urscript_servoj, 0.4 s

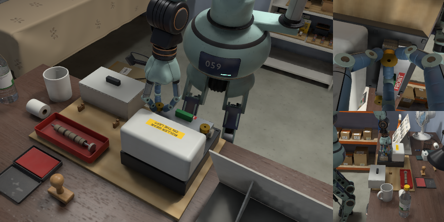R joints 15 26 122 7 19 -169, 395 -113 127, 9 -2 -100, -84 54 -8, 21, tips 0 -17 146, 17 10 146, -16 9 146. Torso joints 273. Base. Camera 997 74 648, -73 -20 -65, -30 95 5
servoj([0.2655, 0.4557, 2.1364, 0.1305, 0.3278, -2.9577])
rq_move(218)
set_thumb([0.000, -0.017, 0.146])
set_index([0.017, 0.010, 0.146])
set_middle([-0.016, 0.009, 0.146])
set_torso([0.273])
set_base([0.000, 0.000, 0.0000])

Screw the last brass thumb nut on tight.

servoj([0.2652, 0.4703, 2.1370, 0.1373, 0.3117, -2.9635])
rq_move(244)
set_thumb([0.000, -0.005, 0.140])
set_index([0.000, 0.000, 0.137])
set_middle([0.000, -0.001, 0.137])
set_base([0.000, 0.000, -0.0004])
